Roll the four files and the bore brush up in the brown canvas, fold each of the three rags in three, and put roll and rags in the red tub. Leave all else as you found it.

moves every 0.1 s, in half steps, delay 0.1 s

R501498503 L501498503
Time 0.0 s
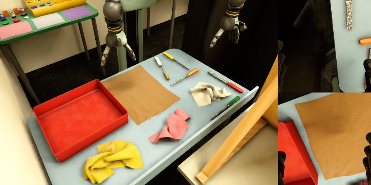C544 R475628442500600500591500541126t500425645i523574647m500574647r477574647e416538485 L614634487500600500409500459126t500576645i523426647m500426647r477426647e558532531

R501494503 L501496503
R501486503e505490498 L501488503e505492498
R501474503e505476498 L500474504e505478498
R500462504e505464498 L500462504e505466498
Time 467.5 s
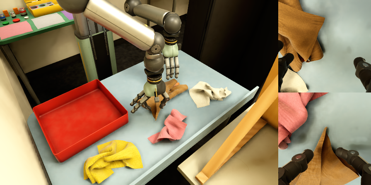C544 R517658393506599492401505488036t500472645i523602629m500526647r477603629e454540396 L536649452500600499480501598110t500564647i523418643m500436648r477419643e491598524

Lt500509498i500487491
Li500490492r500492494
Lm500499500
hold
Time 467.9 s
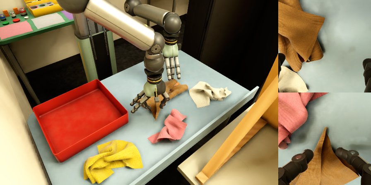C544 R517658393506599492401505488036t500472645i523602629m500526647r477603629e454540396 L536649452500600499480501598126t500576645i523398630m500427646r477397629e491598524

L500502500498502499500
L505508496492506497500
L511514491485514497500
L513518487479520496500
L513520487474524495500
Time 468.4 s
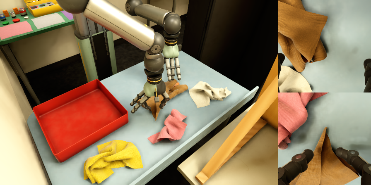C544 R517658393506599492401505488036t500472645i523602629m500526647r477603629e454540396 L537651450501600494485506599126t500576645i523399630m500426647r477397629e493598527

L509520487472530496500
L503518488469532499500
L496514492467536502500e538498544
L488510499468538505500e545496549
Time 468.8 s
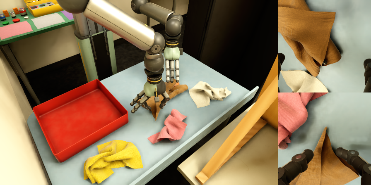C544 R517658393506599492401505488036t500472645i523602629m500526647r477603629e454540396 L540656447500597474506526596126t500576645i523399630m500426647r477397629e501599536

L481506507470536506500e544494546
L474504514473534508500e541494544
L472498517476530511500e536492536
L473494518481526511500e533490529
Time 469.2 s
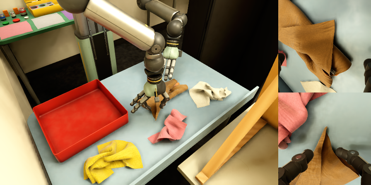C544 R518658393506599492401505488036t500472645i523602629m500526647r477603629e454540396 L536657447487588455529547583126t500576645i523399630m500426647r477397629e509598547

L478494519486520510500e526492522
R497500501 L483496515490514508500e520494513
hold
L496498502
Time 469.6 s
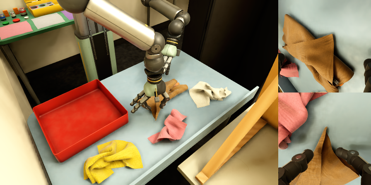C544 R518658393506599492401505488036t500472645i523602629m500526647r477603629e454540396 L531656450474582449538557573126t500576645i523399630m500426647r477397629e514596553

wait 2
Lt500499500m500501500
Lt500495500m500505500
R499498502500498500500 Lt500492500m500508500
R500500500 Lt500490500m500510500
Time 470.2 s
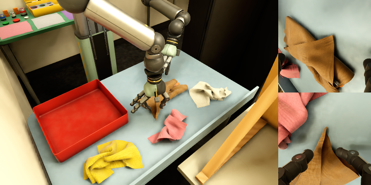C544 R517658393506599492401505488036t500472645i523602629m500526647r477603629e454540396 L530656451472581448538559571126t500574645i523399630m500428647r477397629e515596553

R500500500502498501500 Lt500490500m500510500
R499500502 Lt500491500m500510500
R499500502502498501500 Lt500493499m500510499
R499502502 Lt500494499m500511500
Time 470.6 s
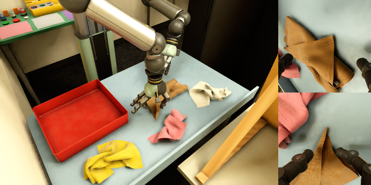C544 R518659393506600493401505487036t500472645i523602629m500526647r477603629e455541397 L531656451472581448538559571104t500563646i523399630m500441647r477397629e515596553

R499502502502498501500 Lt500494499m500511500
R499502502502498501500 Lt500493499m500511500
R500502500503498502500 Lt500492500m500512500
R500502500503498502500 Lt500491500m500512500
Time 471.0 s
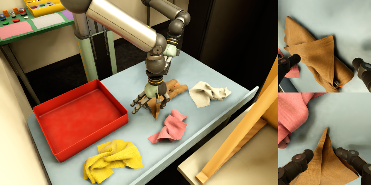C544 R518659393505600494401504485036t500472645i523602629m500526647r477603629e456541398 L531656451472581448538559571084t500555645i523399630m500454647r477397629e515596553

R501502503502498501500 Lt500491500m500512500
R499502502501496503500 Lt500491500m500512500
R499502502 Lt500491500m500511500
R501502503503498502500 Lt500491500m500505500
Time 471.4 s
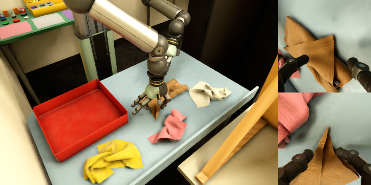C544 R519660393503600496401503484036t500472645i523602629m500526647r477603629e458542399 L531656451472581448538559571063t500547645i523399630m500466647r477397629e515596553

R500502500503498502500 Lt500490500m500505500
R499502502502498501500 Lt500489500
R499502502502498501500 Lt500489500m500502500
R499502502502498501500 Lt500497500m500505499
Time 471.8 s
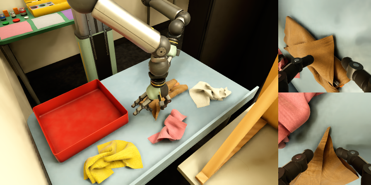C544 R519661393502600498402501482036t500472645i523602629m500526647r477603629e459543401 L531656451472581448538559571045t500537645i523399630m500475647r477397629e515596553

R500500500502498501500 Lt500489497i500501501m500518494r500502502
R497500501502498501500 Lt500498500i500499499m500499500r500500499
R497500501 Lt500498500m500496501
R499500502502498501500 Lt500499501m500490503
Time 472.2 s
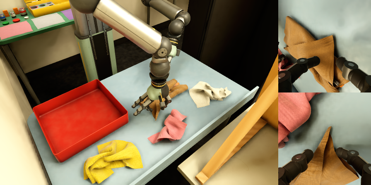C544 R519662394500600499402500480036t500472645i523602629m500526647r477603629e461543402 L531656451472581448538559571024t500527644i523399631m500485644r477399630e515596553

Li500498498r500498498
Lr500498498
hold
R498498499 Li500497497
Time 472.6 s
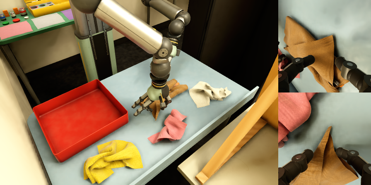C544 R519662394500600500402500479036t500472645i523602629m500526647r477603629e461544403 L531656451472581448538559571033t500526645i523399631m500476647r477402633e515596553

Lr500498498
hold
hold
Lr500497498
R496500502 L497504501
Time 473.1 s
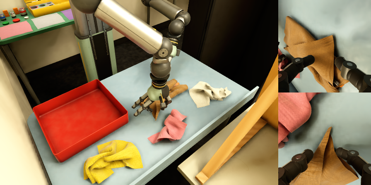C544 R520662393500600500402500479036t500472645i523602629m500526647r477603629e462544403 L531656451472581448538559571033t500526645i523399631m500476647r477404635e515596553

R496506502 L495514497r500496497
R497512501 L493524493r500495496
R497518501 L491534489
R497520501 L489536488
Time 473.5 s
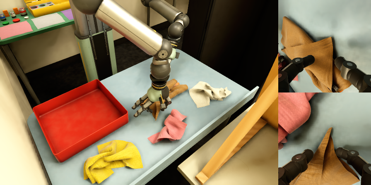C544 R520664393500600500402500479036t500472645i523602629m500526647r477603629e462545404 L530660450472581448538559571033t500526645i523399631m500476647r477399631e514596553

R496518502 L489530488
R497512501 L489518488
R497508501 L489508488
R497506501 L490502486
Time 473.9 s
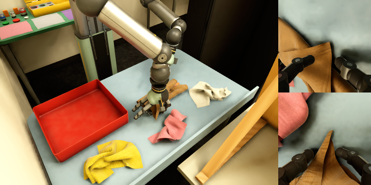C544 R519668393500600500402500479036t500472645i523602629m500526647r477603629e463548407 L528666447472581448538559571033t500526645i523399631m500476647r477397629e513597550

R497506501 L490498486
R499504502 L491498489
R498502503 L493498493
L493498496
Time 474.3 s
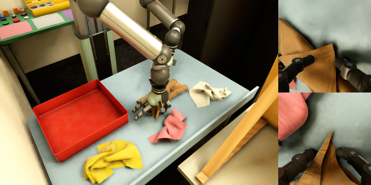C544 R520670393500600500402500479036t500472645i523602629m500526647r477603629e464549409 L526667444472581448538559571033t500526645i523399631m500476647r477397629e512597548

hold
hold
hold
Rt500503500m500496500 L498500499
Rt500505500m500495500 L497500498
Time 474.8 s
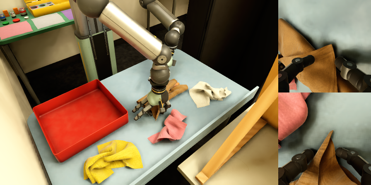C544 R520670394500600500402500479035t500472645i523602629m500526647r477603629e464549409 L526667444472581448538559571033t500526645i523399631m500476647r477397629e512597548

R497500501m500495500 L495498497
R499500502t500505500m500495500 L493500496
R499500502t500504500m500495500 L493500493
Rt500505500m500495500 L493500493
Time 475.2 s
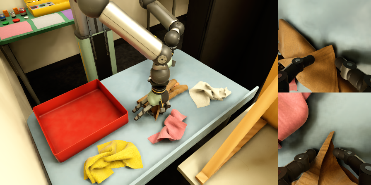C544 R520670394500600500402500479025t500477645i523602629m500520647r477603629e464550409 L525667442472581448538559571033t500526645i523399631m500476647r477397629e512597547

R497502501m500495500 L496500495
Rt500504500m500495500 L497498498
R496502502t500504500m500495500
Rt500504500m500495500
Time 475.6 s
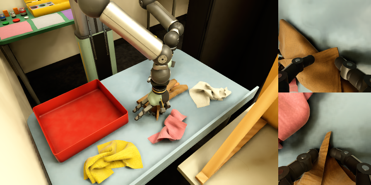C544 R520670394500600500402500479017t500481645i523602629m500516647r477603629e464550410 L524667442472581448538559572032t500526645i523399631m500476647r477397629e512598547

Rt500504500m500495500
Rt500504500m500495500
Rt500504500m500495500
Rt500504500m500495500
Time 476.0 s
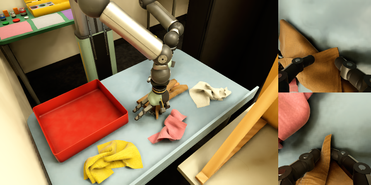C544 R520670394500600500402500479008t500485645i523602629m500511647r477603629e464550410 L524667441472581448538559571032t500526645i523399631m500476647r477397629e512598546

Rt500505500m500494500
Rm500494500
Rt500505500m500494500
Rt500505500m500494500 L498500499
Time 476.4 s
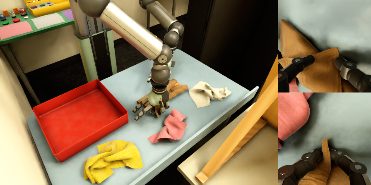C544 R520670394500600500402500479001t500488645i523602629m500506647r477603629e464550410 L524667441472581448538559571032t500526645i523399631m500476647r477397629e512598546

Rt500506499m500494499
Rt500504498m500493497
Rt500511495i500497503m500484492r500496503
Rt500516493i500494505m500476487r500494505
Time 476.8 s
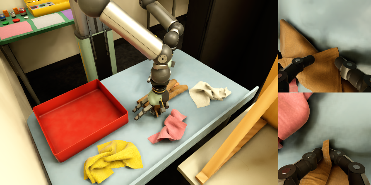C544 R520669394500600500402500479000t500488646i523602629m500506648r477603629e464550410 L524667441472581448538559572032t500526645i523399631m500476647r477397629e512598546

Rt500518492m500474486r500494505
Ri500494505r500494505
Ri500494505r500494505
R496502502i500493505r500493505 L499498502
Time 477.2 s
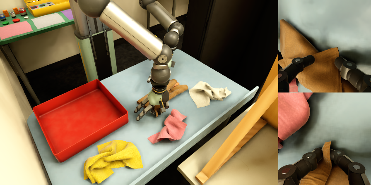C544 R520669394500600500402500479000t500489646i523597634m500505648r477596634e464550410 L524667441472581448538559572032t500526645i523399631m500476647r477397629e512598546

R494496501500504500500i500493505r500493504 L501494506
R493488503500508500500i500494504r500493504 L502488511
R492478502500510500500i500494504r500493504 L504482519
R491468503498512499500m500474485r500493504 L505480525
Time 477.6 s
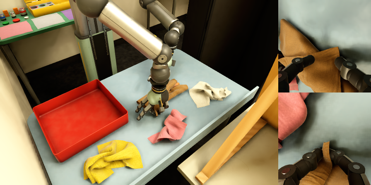C544 R520668394500600500401500483000t500489646i523588640m500505648r477587640e463549408 L525665443472581448538559572032t500526645i523399631m500476647r477397629e512597547

R483462503500516500500r500493504 L511482531
R480462508501516498500i500499500 L519484537e507496519
R476460511501518498500r500496501 L523488544e509494523
R471458515502518501500 L526488548e513492528
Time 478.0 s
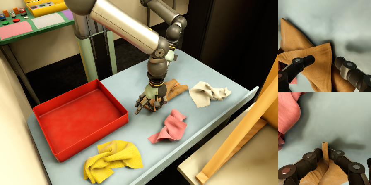C544 R517661394500600500400500493000t500489646i523584643m500505648r477580644e458544400 L528662449473581448538559571032t500526645i523399631m500476647r477397629e512596552

R470458516500518500500i500497501r500499500 L526488548e515490529
R470462521500520500500i500496502 L519488544e512492525
R469464525500522500500i500496502 L515488536e510492521
R468468530500522500500i500496502 L507490529e506494516
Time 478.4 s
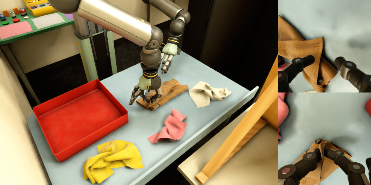C544 R511653398500600500400500507000t500489646i523582643m500505648r477578645e450539392 L533660459473581448538559571032t500526645i523399631m500476647r477397629e514594559

R466470533502524501500 L506490523
R467472536502524501500 L505490522
R473478530500520500500 L503492517
R478486522500514500500i500499500 L501494510e515492510
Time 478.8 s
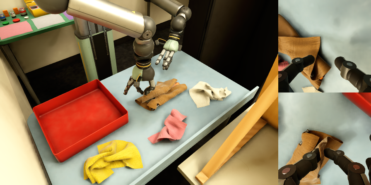C544 R504646406500600500404500527000t500489646i523578645m500505648r477578645e443537388 L535657465473581448538559572032t500526645i523399631m500476647r477397629e515593563

R490492512 L498496506
R495496504t500517492
hold
hold
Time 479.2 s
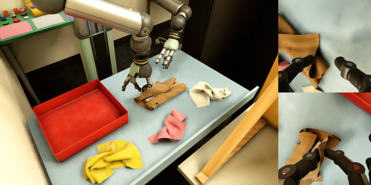C544 R502644408500600500405500531000t500489646i523577645m500505648r477578645e441537387 L535657466472581448538559571032t500526645i523399631m500476647r477397629e516592565

hold
hold
hold
L498500499
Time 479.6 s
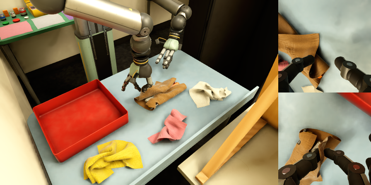C544 R502644408500600500405500531000t500489646i523577645m500505648r477578645e441537387 L535657466472581448538559571032t500526645i523399631m500476647r477397629e516592565

hold
hold
hold
R491496511500502500500 L498498503
R482494524 L498498506
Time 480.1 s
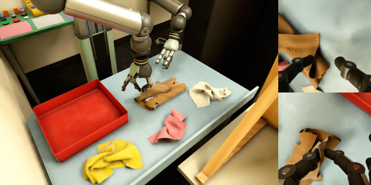C544 R502644408500600500405500531000t500489646i523577645m500505648r477578645e441537387 L535657466472581448538559571032t500526645i523399631m500476647r477397629e517592565

R470490538500504500500 L499498509
R462488547500506500500 L498498513
R459490552500506500500 L500498514
R457494553500506500500 L500498514
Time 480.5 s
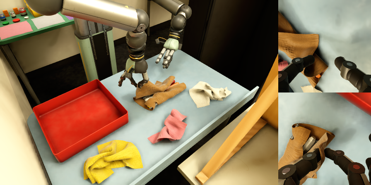C544 R497643415500600500406500534000t500489646i523577645m500505648r477578645e438538386 L536657467472581448538559571032t500526645i523399631m500476647r477397629e516591567

R461500551500504500500 L499498516
R464506548500504500500 L500500519
R465516546500504500500 L498500521
R463524545 L499498523
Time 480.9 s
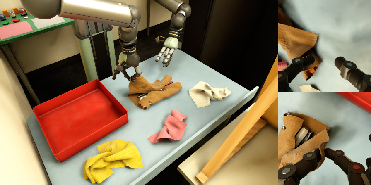C544 R488643426500600500407500537000t500489646i523577645m500505648r477578645e435541386 L536657471472581448538559571032t500526645i523399631m500476647r477397629e516590569

R467526543500502500500 L498498521
R468528541e499522509 L498500518
R470534538e499526512 L497500515
R472540534e497530512 L497498512
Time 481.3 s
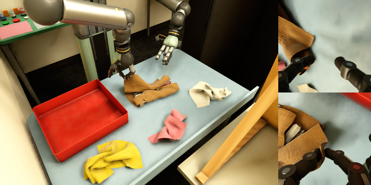C544 R481649435500600500408500539000t500489646i523577645m500505648r477578645e434546388 L536657475472581448538559571032t500526645i523399631m500476647r477397629e515589573

R475544531e496532514 L495498511
R477544528 L495498511
R482536524 L496498509
R487524516
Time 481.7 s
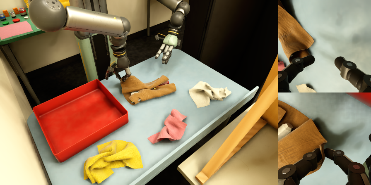C544 R477657441500600500408500539000t500489646i523577645m500505648r477578645e434553391 L536657477472581448538559571032t500526645i523399631m500476647r477397629e514588575

R491512506
L497500501
hold
hold
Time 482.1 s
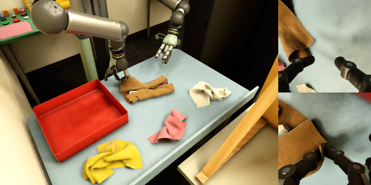C544 R475662444500600500408500539000t500489646i523577645m500505648r477578645e433555393 L536657478472581448538559571032t500526645i523399631m500476647r477397629e514588575

L499498487499504502500
L498498470496508502500t500499500i500498498m500501500e532506478
L498496448495510504500i500497497e548506467
L496496433492514504500e563504455
